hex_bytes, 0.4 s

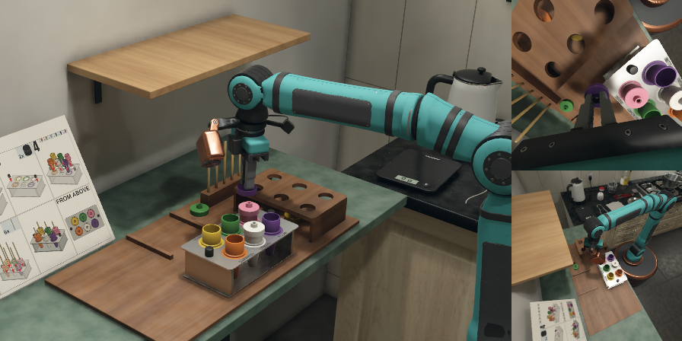R 18 853 1711, -1 100 1, 39 1 -92, 12. Camera 1885, 2 43 90, 100 -4 0

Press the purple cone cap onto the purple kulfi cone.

808A47786800800800F18
